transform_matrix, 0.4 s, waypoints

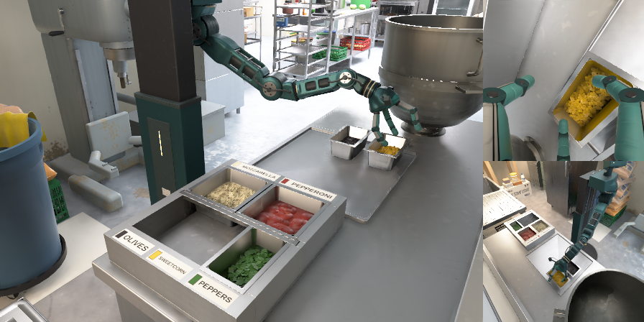R 195 -728 974, -1 -57 -82, 1 82 -57, 104, tips 0 -61 152, 52 30 152, -52 30 153. Base. Camera -985 -977 1446, 71 53 -46, 60 -80 -1
matrix: -1.000 0.008 -0.005 0.195 0.010 0.819 -0.574 -0.728 -0.001 -0.574 -0.819 0.974; gripper: 0.104; thumb: 0.000 -0.061 0.152; index: 0.052 0.030 0.152; middle: -0.052 0.030 0.153
base: 0.000 0.000 0.000

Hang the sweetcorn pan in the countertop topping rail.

matrix: -1.000 0.011 -0.008 0.196 0.014 0.819 -0.574 -0.726 0.000 -0.574 -0.819 0.970; gripper: 0.105; thumb: 0.000 -0.063 0.152; index: 0.054 0.032 0.152; middle: -0.054 0.031 0.153
